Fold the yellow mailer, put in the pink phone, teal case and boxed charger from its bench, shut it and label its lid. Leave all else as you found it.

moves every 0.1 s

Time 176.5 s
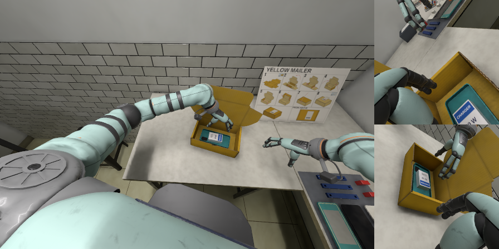C553 R587616298500600500441500581081t513490603i518589604m503589605e632576214 L539625337500600500403500525081t512511603i518411604m503410605e448587323 E518551

hold
R482506512506489494500t500507501i500497501m500497500 L499480496497488500500t500496501i500503501m500503500
R465513524511478488500t500512501i500492501m500492500 L500460493495477499500t500490501i500508501m500508500
R458515529514474487500t500515501i500489501m500488500 L499453493494473498500t500487501i500512501m500512500
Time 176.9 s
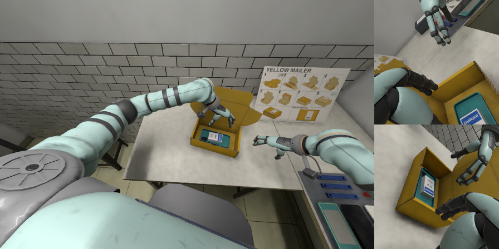C553 R578620306510599511425500566073t513498604i518583606m503584605e629583222 L539614335501600495400501503076t512506604i518418606m503416605e445583325 E518551

R459516529515474488500t500513500i500488500m500488500 L498453495493473498500i500511500m500512500
R460516528517474490500t500512500i500489500m500488500 L497452497493473497500t500492500i500510499m500512500
R463515525517475492500t500513500i500489500m500488500e476528523 L497452499494472496500i500510500m500512500e495476508
R477508514511485495500t500508500i500488500m500488500e484518513 L497452502495472496500t500497498i500512500m500512500e497475507
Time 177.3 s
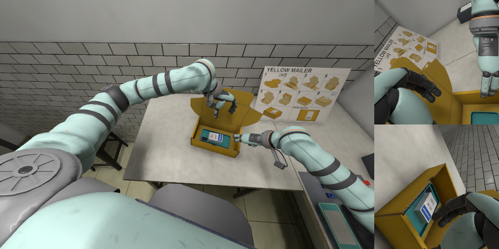C553 R562627318514591538406500535043t513514605i518569606m503569606e620595235 L539594334510599488408504461051t512495605i517431605m503431605e442572328 E518551

Rt500505500i500495500m500495500e494506504 L497453507495473496500t500493500i500505500m500505500
R500499499501499500500i500495500m500495500 L497455513495473495500t500488500i500505500m500505500
R500499499t500503499m500499499 L497459519495473494500t500497500m500501500
Rt500501500m500497500 L498469527496473494500t501495499i500506499m500504499
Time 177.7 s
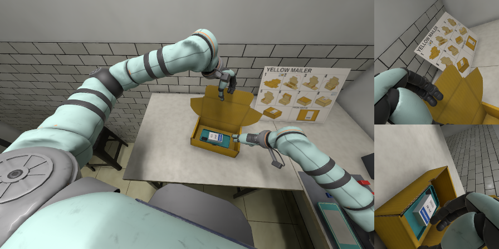C553 R562628319514590540406500533033t513517604i518563606m503563605e618597236 L538575341523597488432506427038t512487605i517438605m503436605e441559331 E518551

Rt500504499i500496499 L499480534497472494500t500498500i500501500m500502500
Rt500509498i500493498m500496499 L501496536498472493500i500501500m500501500
Rt500499500i499500500m500499500 L502509535499475494500t500494500i500503500m500502500
Ri500503501 L501509521500485496500t500499500i501500500m500501500
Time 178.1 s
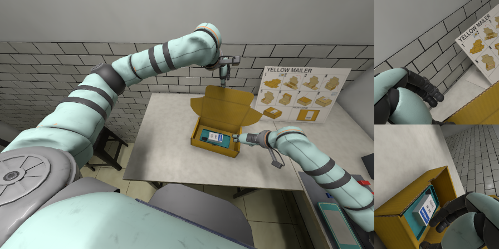C553 R562628319514591540406500533027t513521604i517559605m503561605e618597236 L539575357534594495465508407030t513483604i517441605m503439605e443556332 E518551

L500504506501494499500t500499500i500498500m500500501
Rm500501500 Lm500499500
L499499498i500499500
hold
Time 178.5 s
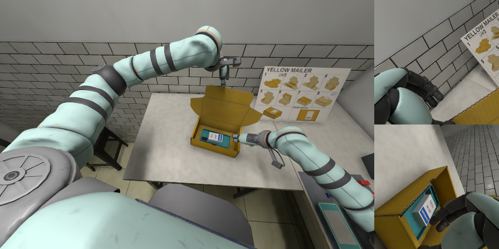C553 R562628319514591540406500533032t513517604i518562606m503562605e618597236 L539575357535594497467509406032t513483604i518438605m503438605e444557332 E518551

hold
hold
R499499501 L500499498
hold
hold
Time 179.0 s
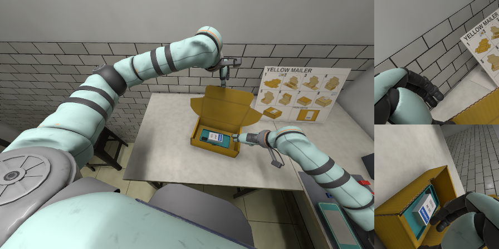C553 R562628319514591540406500533032t513517604i518562606m503562605e618597236 L539576357535594497467509406032t513483604i518438605m503438605e444557332 E518551

hold
R499509498 L499512500499500500500
R500521497 L498525501
R500525498 L498530502498501500500
